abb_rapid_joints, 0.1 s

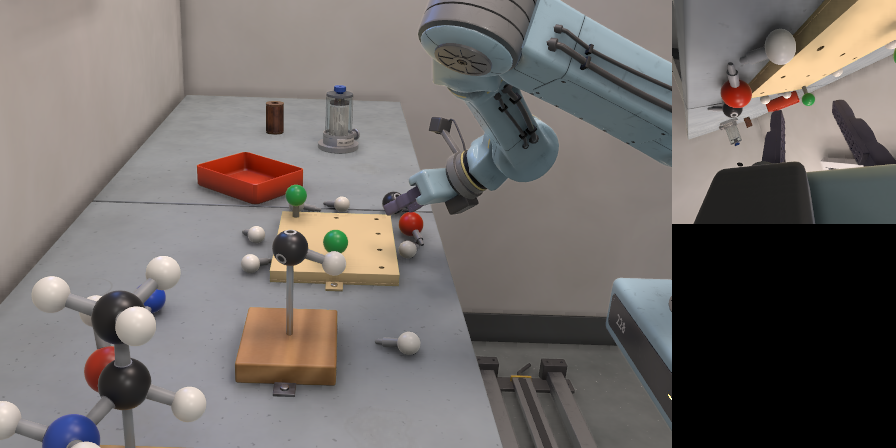R joints -14 62 -65 144 124 84 48, 440 -258 77, 68 -40 -62, 62 76 19, 49. Torso joints 482. Base. Camera 554 819 475, 0 -93 -37, -100 -1 3
MoveAbsJ [-14.2,62.0,-65.1,143.9,123.9,83.5,47.8], vmax, fine, tool0;
g_MoveTo 48.6;
Set_torso [482.2];
Set_base [0.0,0.0,0.0];

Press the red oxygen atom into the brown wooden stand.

MoveAbsJ [-4.4,66.8,-61.7,144.8,121.5,98.6,36.5], vmax, fine, tool0;
Set_base [0.0,-0.1,0.0];
